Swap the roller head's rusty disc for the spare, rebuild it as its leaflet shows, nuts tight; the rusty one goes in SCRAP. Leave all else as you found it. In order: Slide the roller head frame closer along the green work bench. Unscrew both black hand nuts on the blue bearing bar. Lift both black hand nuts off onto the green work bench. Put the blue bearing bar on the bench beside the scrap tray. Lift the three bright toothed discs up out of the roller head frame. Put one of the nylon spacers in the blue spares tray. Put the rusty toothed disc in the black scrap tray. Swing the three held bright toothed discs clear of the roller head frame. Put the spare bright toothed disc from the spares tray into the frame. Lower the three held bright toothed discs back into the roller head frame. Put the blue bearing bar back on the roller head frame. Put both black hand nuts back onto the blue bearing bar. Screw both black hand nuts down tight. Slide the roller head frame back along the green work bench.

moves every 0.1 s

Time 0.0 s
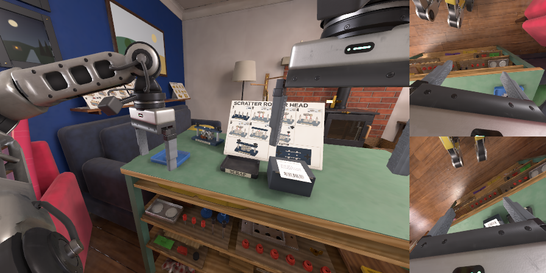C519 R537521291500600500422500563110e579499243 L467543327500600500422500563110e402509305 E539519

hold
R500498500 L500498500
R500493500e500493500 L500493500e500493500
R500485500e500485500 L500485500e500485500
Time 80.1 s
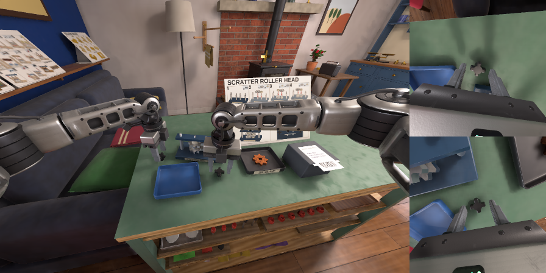C537 R511599331500600500599500486051e576530303 L452599351500600500511500599052e406542295 E499536

R500509500 L500509500
R500503500
L500500500
R500500500500500500470 L500500500500500500470
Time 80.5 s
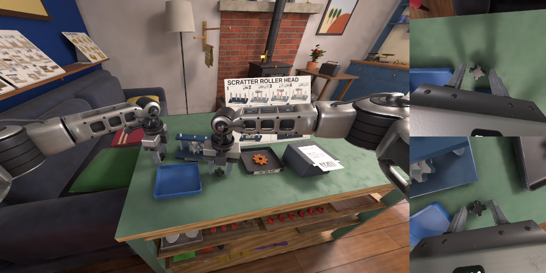C537 R511602331500600500599500486051e575532303 L453602351500600500511500599052e407543295 E499536

hold
hold
hold
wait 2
R500477504500497500500 L502481501500502500500
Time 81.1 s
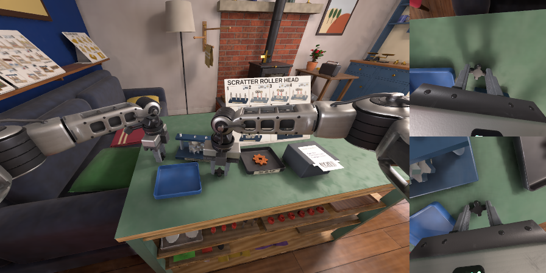C537 R511602331500600500599500486035e575532303 L452602351500600500511500599035e407543295 E499536

R501453508500493500500 L503461501500503500500
R502444510500492500500 L503453501500504500500
R501449512499490500500 L504455502500505500500
R502460525499480500500 L509458505500511500500
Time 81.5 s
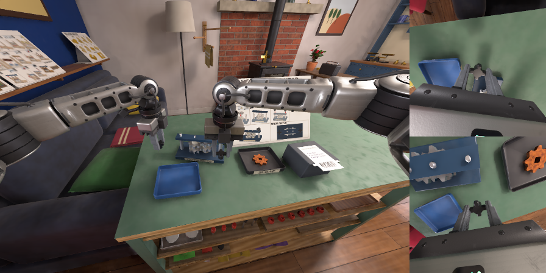C537 R511580336500600500600500498035e575522302 L454583352500600500517500599035e408535296 E499536

R504473539500469500500 L515464509500519500500
R505488547500462500500 L524478514500529500500
R505500548501461500500 L531491518500537500500
R503504531501474500500 L533500519500541501500
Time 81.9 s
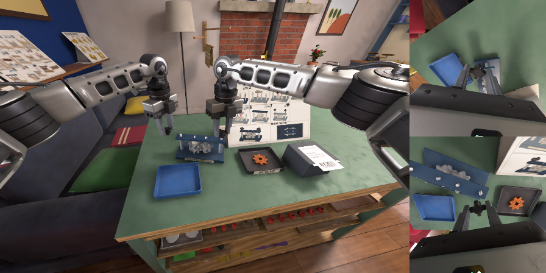C537 R513573354500600499587501548035e565522304 L464573357501600500556500583035e420529301 E499536

R502502512 L532503518501540500500
L521502511501526500500
L507501505
hold
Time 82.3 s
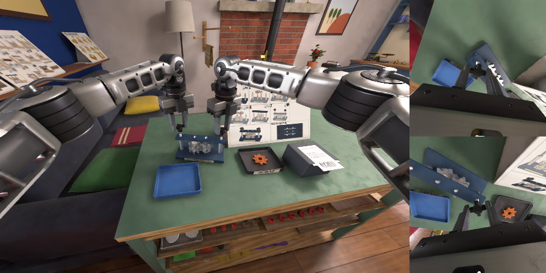C537 R514574357500600500583500555035e563523305 L473573362500600500583500556035e432528304 E499536

hold
R499507500 L500507499
R499514500 L500513500
R499513500 L500513500
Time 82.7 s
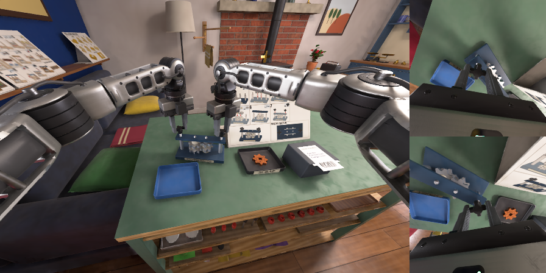C537 R513577357500600500583500555035e563524305 L473576362500600500583500556035e432530304 E499536

R500508500 L500508500
L500504500
R500502500 L500502500
hold
hold
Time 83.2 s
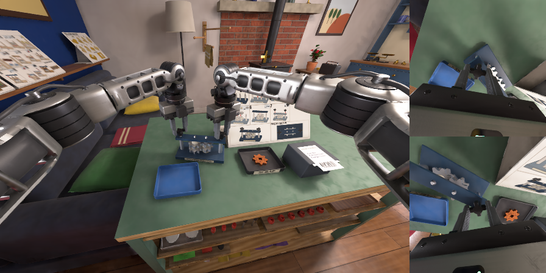C537 R513579357500600500583500555035e563525305 L473578362500600500583500556035e431531304 E499536

R499501501500524500500 L500501500500525500500
R499501501500549500500 L500501500500550500500
R499501501500558500500 L500501500500558500500
R499501501500559500500e499495499 L500501500500559500500
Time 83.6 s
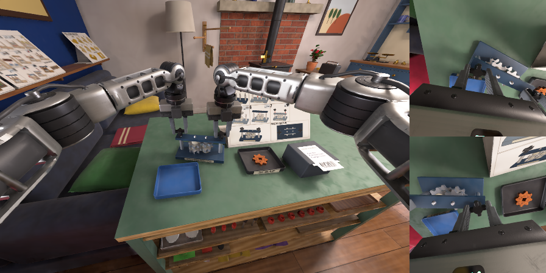C537 R513579357500600500600500501035e563525305 L473578362500600500600500501035e431531304 E499536

R499501501500560500500 L500501500500559500500
R499501501500556500511 L500501500500555500511
R499501501500535500500 L500501500500534500500
L500501501500512500500
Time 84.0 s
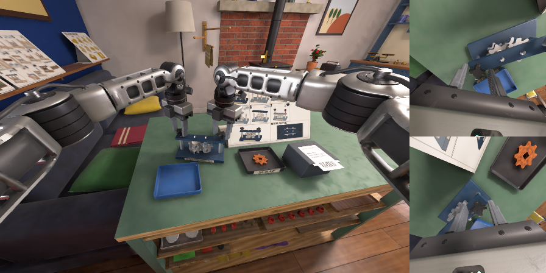C537 R513579357500600500574500433046e563523305 L473579362500600500574500433046e431531304 E499536

R500500500500502500500
R501500500502500498500 L500500500502500499500
R503498502509500492500 L499499500509500492500
R504496504516500485500 L498497499516500484500
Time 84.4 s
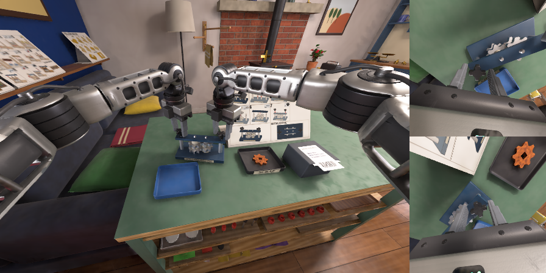C537 R514579358505600506573500432046e563522304 L473579362505600506573501431046e426532302 E499536

R504494504520500481500 L497495498520499480500
R505494505525500477500 L498494498525499476500
R507493506528500474500 L498493499528500474500
R508495501519500482500 L493494501519500482500
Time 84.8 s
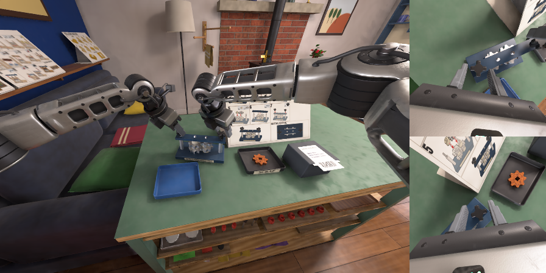C537 R516576360537584540573500432046e557514304 L472576362537584540573501432046e399540291 E499536

R512498495507499494500 L488497505
R521500494501494499500 L484499508501494499500
R523501494500488500500 L478501508500488500500
R516500488499486500500 L480501514500485500500
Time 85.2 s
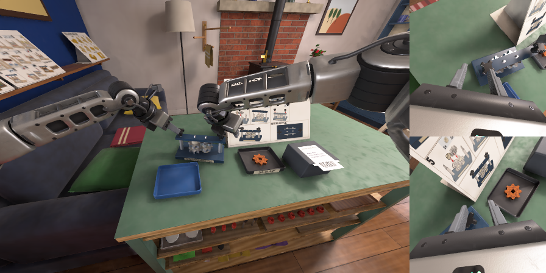C537 R523575358537578550579501439046e566511302 L465575364538579549579500439046e394542287 E499536

R507501481499486500500 L489502521499485500500
R495502481499487500500 L503503521500487501500
R485502486499488500500e500495498 L513503516500488501500
R478502497499489500500 L520503505500489501500
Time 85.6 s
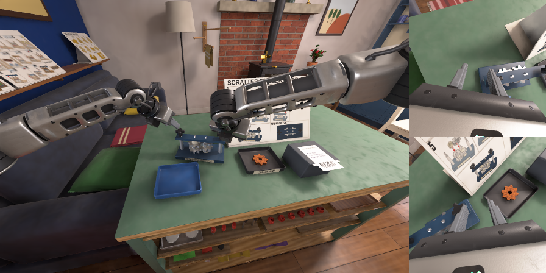C537 R522576350527579555590500456045e572509299 L465575372528579555589500455046e399541291 E499536

R477500508500491500500 L522501493500490501500
R481501519500491500500 L517501482500491500500
R490502527500492500500 L508502476500492500500
R505503525499493500500 L495503475499493500500
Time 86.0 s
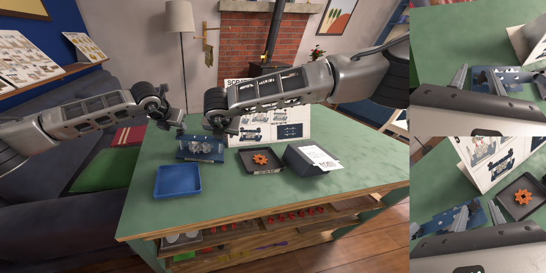C537 R516575357520579558595500468045e569510301 L471575366519578559595500469045e402541293 E499536

R516503520500494500500 L485503479499494500500
R523502510500495500500 L478502492499495500500e484497489
R524500498500495500500 L476500504499496500500
R519499486500496500500 L480500515499496501500
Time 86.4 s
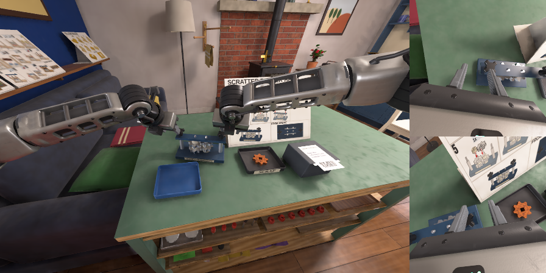C537 R523575361514579560597500477046e578511298 L464575361516579560597499476046e396540288 E499536

R510501479500497500500e516493491 L489502522500496501500
R497502479499497500500 L503502522500496500500
R485502482499497499500 L514503519
R478501493 L521502509500498501500
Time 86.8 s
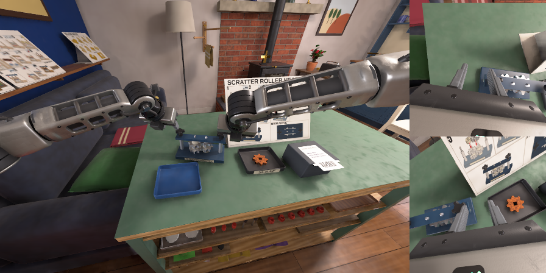C537 R523576353512579560598500481045e581509296 L464576370512579560598499481045e401540292 E499536

R476500504500498500500 L524499497501498501500
R479500516 L520499486501498500500
R487502525500498500500 L512501478
R502503524 L498502477
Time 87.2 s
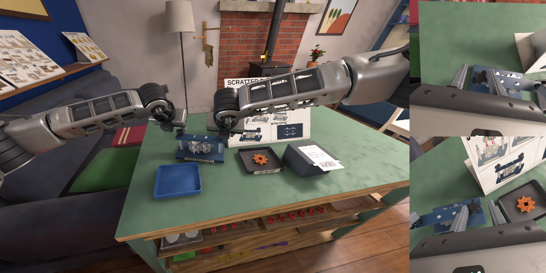C537 R516575357511579561599500483045e574510299 L471576365510578561599500484046e404540294 E499536

R514503521 L487502479499500500500
R522502511 L479501490
R524500499e520497492 L476500502
R520500487500501500500e520494490 L479500514
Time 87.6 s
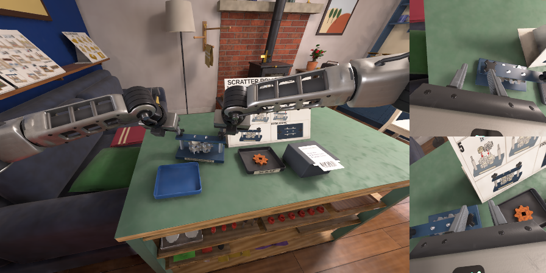C537 R523576362510579561599500484046e579511298 L464576360511578561599499483046e397541289 E499536

R512501479e514495492 L487502522499500501500
R499501478500501500500 L501502524499501501500
R488501480500502500500 L512503522500501501500
R479501489499502500500 L521503512500502500500
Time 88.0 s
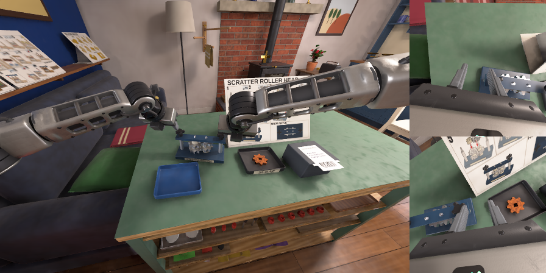C537 R525576354511579561598500482045e582510296 L462576368511579560598500482045e401541292 E499536

R476500500499502500500 L525500500501503500500
R478500512500502500500 L521499488501503500500
R485502522500503500500 L514501480500503500500
R500503523500504500500 L501502478499504500500
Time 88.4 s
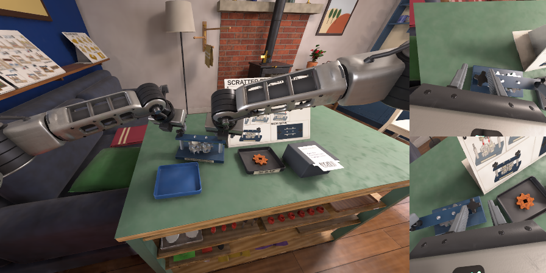C537 R516576357514579560597500477045e573511300 L471576366513578561598500478045e404541294 E499536

R512503520500504500500 L490502480499505500500e481498488
R520502511500504500500e508500497 L481502490499505500500e479497484
R524500500500505500500 L477500501500505500500
R521499488500506500500 L478500513500505500500
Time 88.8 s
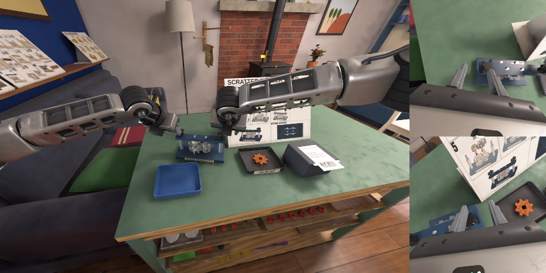C537 R522576361517579559596501471046e575511299 L465576361518579559596500471046e396540288 E499536

R515500479500507499500 L485501523500506500500
R502501476500507499500 L499502525500507501500
R489502477499508500500 L510502523500507501500
R479502485499509500500 L520503516500508500500
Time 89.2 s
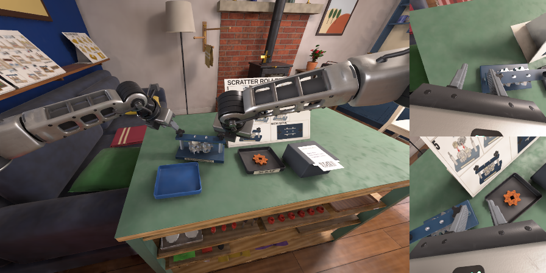C537 R524576352524579557592501461045e575510299 L464576370524579556592500461046e398541290 E499536

R476501496499509499500 L525502506500509500500
R479500508500510500500 L522500492500511500500
R484500516499510501500 L516499484500511500500
R491498515494507504500 L510497487495507503500
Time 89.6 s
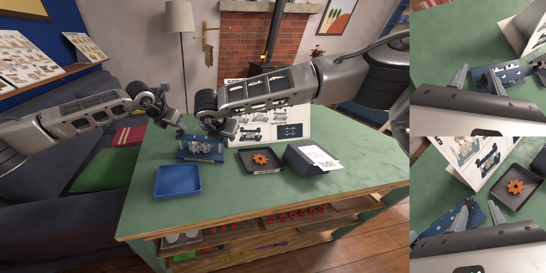C537 R516576353533579552585500447045e563511302 L472576369532579552585500447045e401541292 E499536

R494495509488502508500 L506493492488503508500
R496497507478500515500 L503496493478501515500
R496503506469500520500 L500503489469500520500
R498511505470500520500 L499510489470500520500
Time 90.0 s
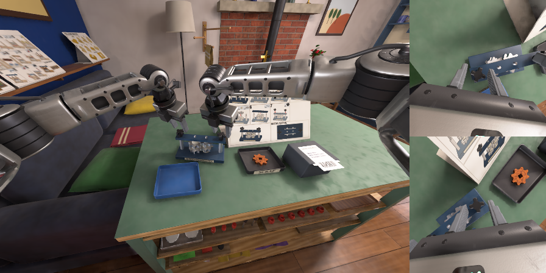C537 R514575357516596522583499445046e564516303 L473576365515596523584500445046e416534300 E499536

R499515502477500516500 L498514492476500516500
R500511500487500509500 L497510496486500509500
hold
L499500500500499501500
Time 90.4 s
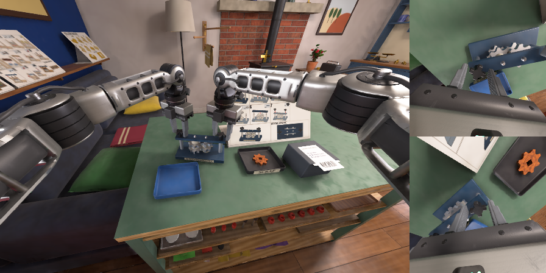C537 R513580357500600500583500445046e563523305 L473580362501600500583499445046e431532303 E499536

R500500500500500500500
hold
R500500500
R500500500500497500500 L499500500500498500500
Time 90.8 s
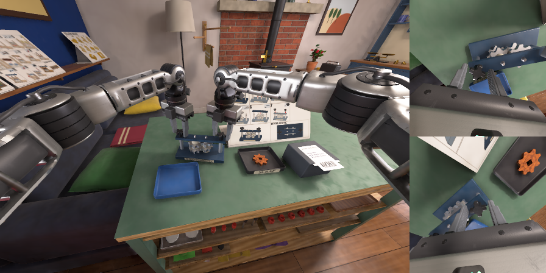C537 R513580357500600500583500445046e563523305 L473580362500600500584500445046e431532304 E499536

R500500500500479500500 L499500500500482500500
R500500500500458500500 L500500500500463500500
R500500500501448500500 L500500500500454500500
R500500500501446500500 L500500500500453500500
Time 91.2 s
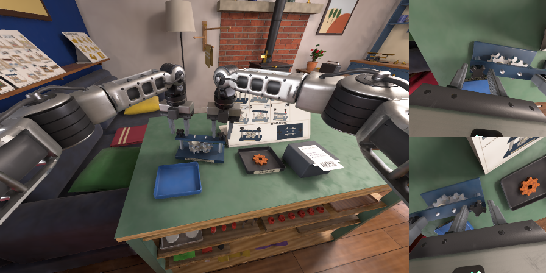C537 R513580357500600500600500495046e564524305 L473580362500600500599500488046e431532304 E499536

R500500500500446500500 L500501500500453500500
R500500500500446500500 L500501500500452500500
R500500500500446500500 L500500500500452500500
R500500500500448500478 L500499500500455500478
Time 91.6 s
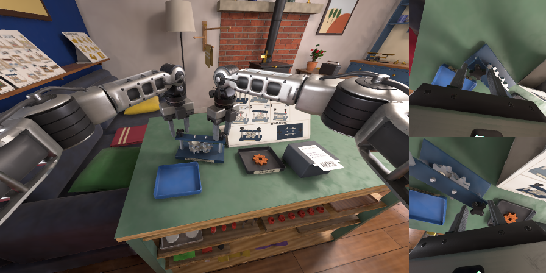C537 R513580357500600500572500569046e564525305 L473580362500600500582500557046e431532304 E499536

R500500500500466500500 L500500500500471500500
L500500500500489500500
hold
R500500500500502500500 L500500500500502500500
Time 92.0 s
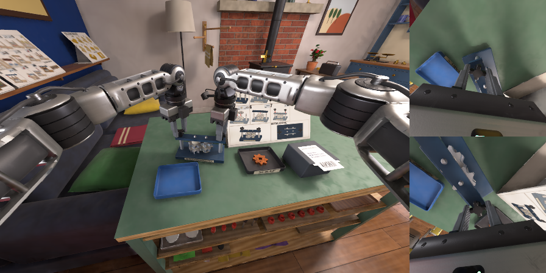C537 R513580357500600500548500588035e564526305 L473580362500600500564500577035e431532304 E499536

R500500500500512500500 L500500500500514500500
R500500500500524500500 L500500500500528500500
R500500500500531500500e499495500 L500500500500535500500
R500500500500532500500 L500500500500535500500
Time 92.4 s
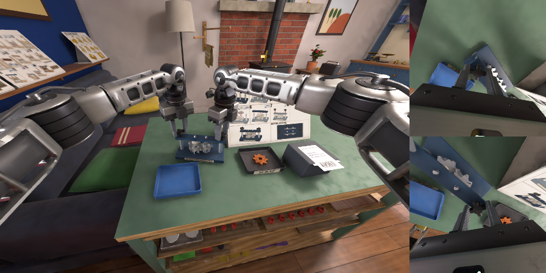C537 R513580357500600500572500569035e564525305 L473580362500600500587500550035e431532304 E499536

R500500500500533500500 L500500500500535500500
R500500500500534500500 L500500500500536500500
R500500500500535500500 L500500500500536500500
R500500500500535500500 L500500500500534500500
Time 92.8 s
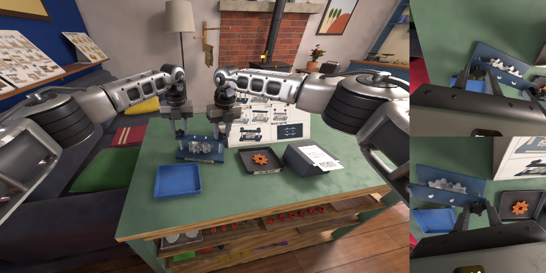C537 R513580357500600500597500525035e564524305 L473580362500600500600500500035e431532304 E499536

R500500500500535500500 L500500500500523500500
R500500500500534500500
R500500500500523500500 L500500500500505500500
R499500500500510500500
